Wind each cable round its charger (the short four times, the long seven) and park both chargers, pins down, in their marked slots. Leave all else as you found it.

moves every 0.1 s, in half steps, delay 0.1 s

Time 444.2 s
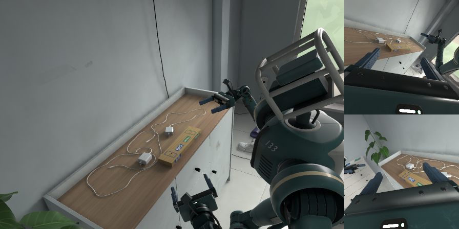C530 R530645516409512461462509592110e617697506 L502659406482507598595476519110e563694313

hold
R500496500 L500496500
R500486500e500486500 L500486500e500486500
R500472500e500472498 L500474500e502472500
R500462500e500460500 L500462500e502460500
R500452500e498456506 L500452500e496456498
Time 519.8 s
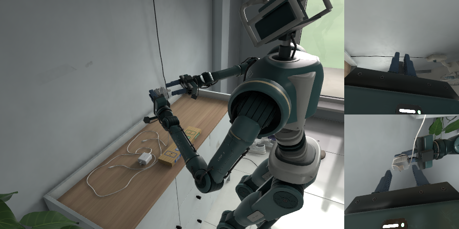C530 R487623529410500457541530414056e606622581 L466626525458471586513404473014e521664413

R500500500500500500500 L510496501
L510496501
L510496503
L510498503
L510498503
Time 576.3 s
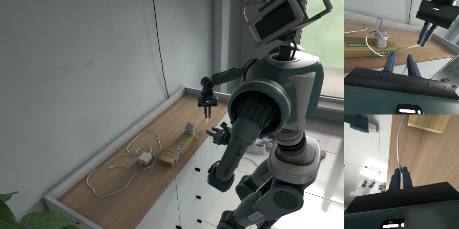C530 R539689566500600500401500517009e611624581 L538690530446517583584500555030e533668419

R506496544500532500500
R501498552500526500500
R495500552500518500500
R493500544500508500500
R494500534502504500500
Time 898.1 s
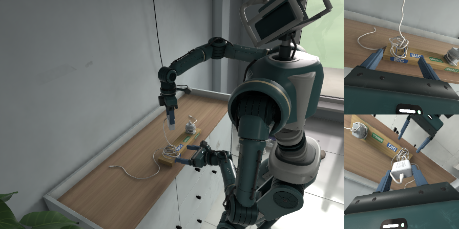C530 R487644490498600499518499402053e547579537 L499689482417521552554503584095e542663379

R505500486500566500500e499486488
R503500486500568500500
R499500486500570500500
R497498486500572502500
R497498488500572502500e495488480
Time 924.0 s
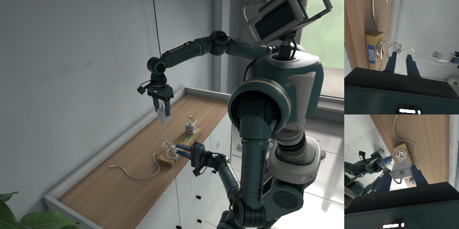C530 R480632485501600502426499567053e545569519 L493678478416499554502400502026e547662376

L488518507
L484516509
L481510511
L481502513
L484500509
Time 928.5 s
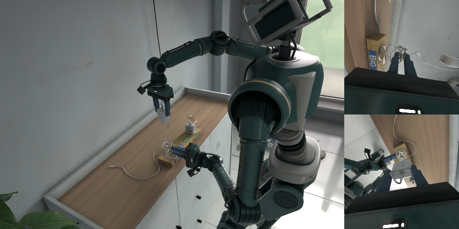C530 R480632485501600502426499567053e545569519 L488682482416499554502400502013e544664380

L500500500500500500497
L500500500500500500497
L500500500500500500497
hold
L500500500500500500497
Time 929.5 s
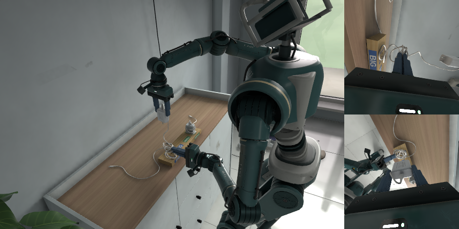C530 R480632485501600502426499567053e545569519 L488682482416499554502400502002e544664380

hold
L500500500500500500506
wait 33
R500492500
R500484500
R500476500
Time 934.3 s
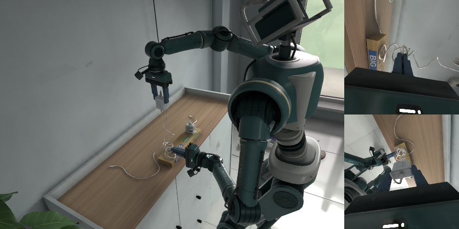C530 R480616485501600502426499567053e547564517 L488682482416499554502400502003e544664380

hold
hold
hold
hold
hold
R500498500
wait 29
Re496512506
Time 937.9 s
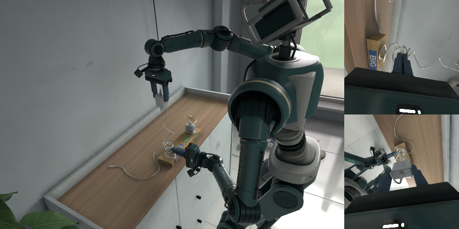C530 R480614485501600502426499567053e547564516 L488682482416499554502400502003e544664380

Re493522510
R500500500e493524510 Le494498500
R500496498e494516504
R500490498e498506498 L500502500
R502482496
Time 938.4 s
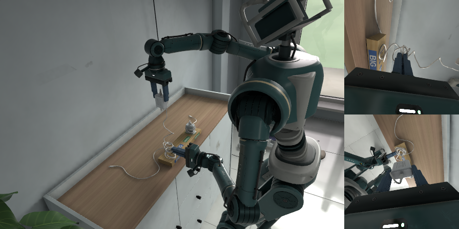C530 R480614485501600502426500567053e545568518 L488682482416499554502400502003e544664380

R504478496 L500502500
R504474496 L500504500
R506470498 L500506500
R506470498 L500506500
R506470498 L500506500
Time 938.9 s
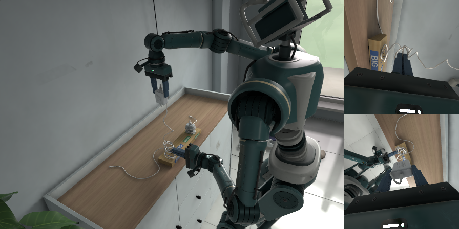C530 R481607484501600502426500567053e546565517 L488683482416499554502400502003e544664380

R506470496 L500504500
R506470496 L500504500
R506470496 L500506500
R506474498
R504484498 L500502500
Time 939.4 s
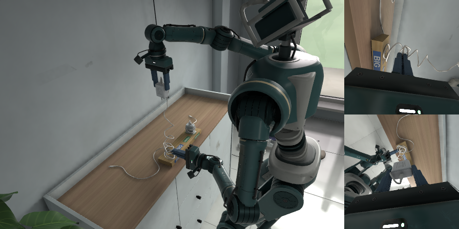C530 R482600484501600502426500567053e547563514 L488684482416499554502400502003e544664381

hold
R500498500
hold
hold
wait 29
R504498498500484500500
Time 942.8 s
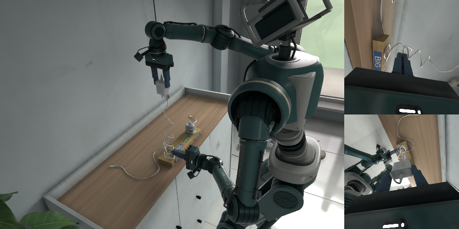C530 R483598483501600502426500567053e548562514 L488684482416499554502400502003e544664381

R510498497500464500500
R514500497500444500500e507490522
R518500499500428500500
R520498501500420500500
R520500505500422498500
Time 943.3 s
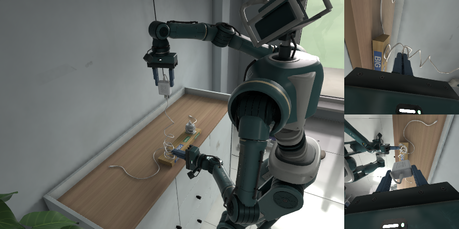C530 R486598483499600502403499526053e549561518 L488684482416499554502400502003e544664381

R518500507500420498500
R517500509500422498500e510498529
R515500511500422500500
R515498513500420500500 L500500500
R511498515500420498500
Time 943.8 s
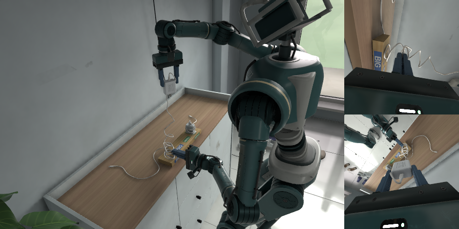C530 R491598485498600502412499453053e550561527 L488684482416499554502400502003e544664381

R509500518500420498500
R507500518500422498500e505506522
R503498520500420500500e505504520
R499498520500420500500e503508518
R497500520500420500500e501508514
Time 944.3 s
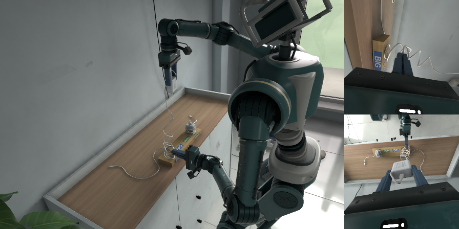C530 R492597490497600500469499405053e551563534 L488685482416499554502400502003e544664381

R495500518500422500500
R493500516500420500500
R489500517502420500500
R487500515502420498500
R485498511500420498500
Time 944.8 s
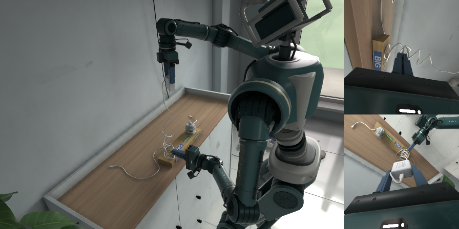C530 R490598496498600498548499412053e550567536 L488685482416499554502400502003e544664381

R484500509500422500500
R486500507500436502500e493500490
R490500503500454500500e497496490
R494498500500476500500
hold
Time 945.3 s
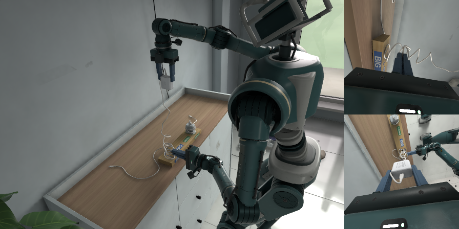C530 R487598497499600497584499446053e549568533 L488685482416499554502400502003e544664381

hold
hold
hold
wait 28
R500506498500486500500
R498516496500470500500
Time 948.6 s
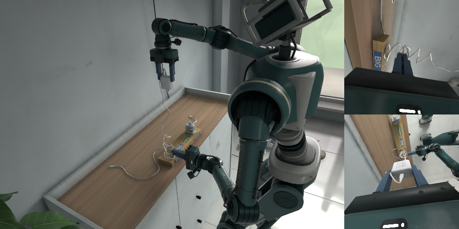C530 R487598497499600497585500447053e549568533 L488685482416499554502400502003e544664381

R496526494500452500500
R495534490500438500500
R495536488500432500500
R495538490500430500500
R495538490500430500500e494518498
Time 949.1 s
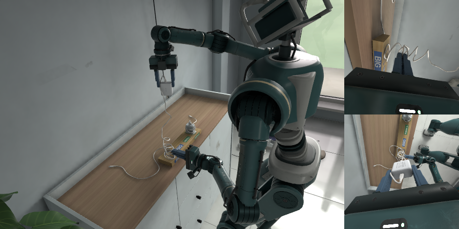C530 R486605495500600497600500491053e547573533 L488685482416499554502400502003e544664381

R495536490500430500500e496514496
R495536490500430500500
R495538490500430500500
R495538490500430500500
R495538490500430500500
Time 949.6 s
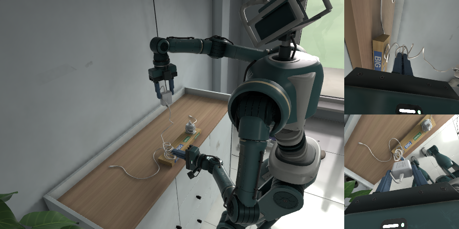C530 R484616493501600498584500554053e545578532 L488685482416499554502400502003e544664381

R495536490500430500500
R495536490500430500500e496514494
R495538490500430500500
R495538490500430500500 L500500500
R495538490500430500500
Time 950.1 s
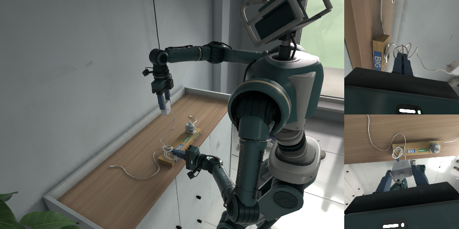C530 R483626490502600499533500594053e544584530 L488685482416499554502400502003e544664381

R493536490500432500500
R496528492500446500500
R498518496500464500500
R500508498500482500500
R500502498500494500500
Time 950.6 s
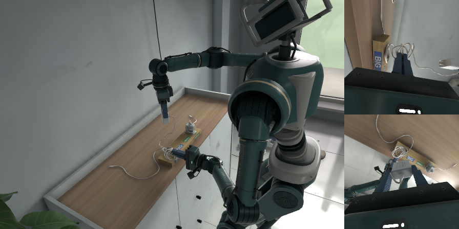C530 R482635488502600501480500598053e543589528 L488685482416499554502400502003e544664381

hold
hold
hold
hold
hold
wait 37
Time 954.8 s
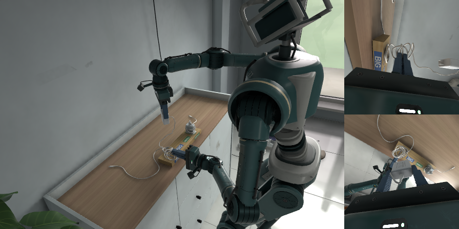C530 R482635488502600501478500597053e543589528 L488685482416499554502400502003e544664381

hold
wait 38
R506494500500502500500
R514486499500506500500
R526474499500510500500e509484524
R534468500500514500500e510478528
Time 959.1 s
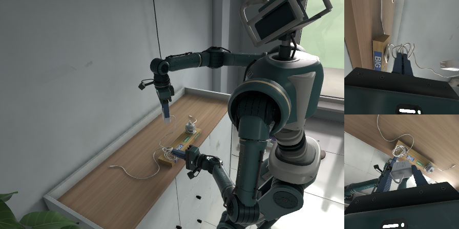C530 R485632487502600501482500598053e544588531 L488685482416499554502400502003e544664381

R536464500500514500500
R536464498500514500500
R536464498500514500500
R536464498500514500500
R534466500500516498500e513468517
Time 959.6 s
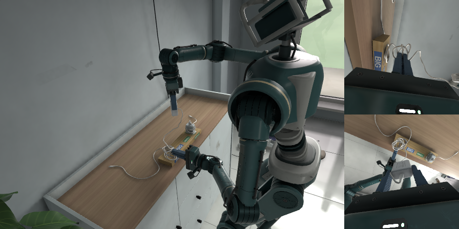C530 R494623487501600501494499600053e546584537 L488685482416499554502400502003e544664381

R536466498500516498500e515456515
R536464498500514500500e515466517
R536464498500514500500e513476515
R536466500500514500500e513478515
R536466498500514500500e517468513
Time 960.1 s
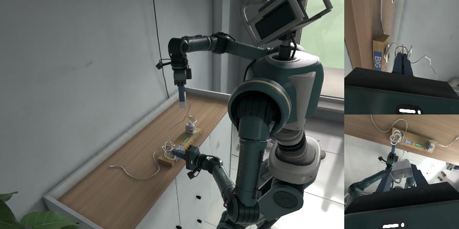C530 R504613486501600500509499600053e551574542 L488685482416499554502400502003e544664381

R536464498500514498500e521458511
R534466498500514498500e519464509
R526472499500512500500e515478509
R518482499500508500500e508488506
R508490500
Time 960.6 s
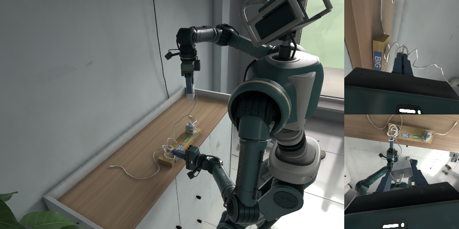C530 R512606486502600500520500598053e554567545 L488685482416499554502400502003e544664381

hold
hold
R500500500
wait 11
L500500500500500500511
hold
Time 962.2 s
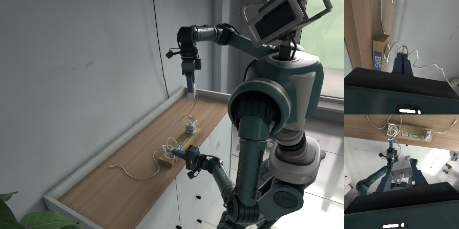C530 R512605486502600500521500598053e555567545 L488685482416499554502400502005e544664381

hold
hold
hold
hold
L508500496500500500506
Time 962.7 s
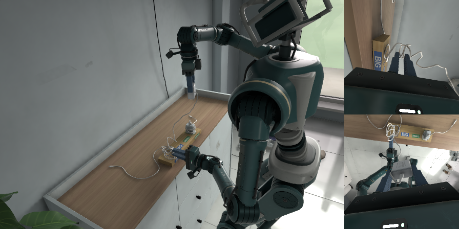C530 R512605486502600500521500598053e555567545 L488685482416499554502400502014e544664381

L525498485
L532494470494500494508
L520482459481502483500
L498468458470504474500e487464443
L476464467466506468500e453462455
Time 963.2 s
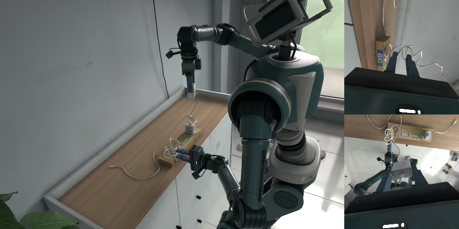C530 R513605486502600500521500598053e555567545 L492681474417516553491402515024e545659371

L463466476464506468500
L459464480462508466500
L459464478462508464500
L459470480460512466500
L457478488456518466500
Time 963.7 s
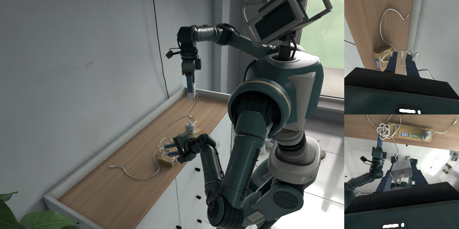C530 R512605486502600500521499598053e555567545 L480672467432558545465420549024e521647367

L460488506454532469500
L466504528458548474500
L466516544461558478500
L467522550463562480500e442488573
L467522552465564480500e447490585
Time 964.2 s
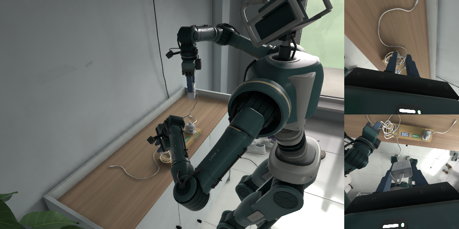C530 R512605486502600500521499598053e555567545 L469673474468587537481455587024e501638381

L469520552465566480500e449488597
L479524555465568482500
L500532564469568486500
L518534569475562489500
L532532566484550493500
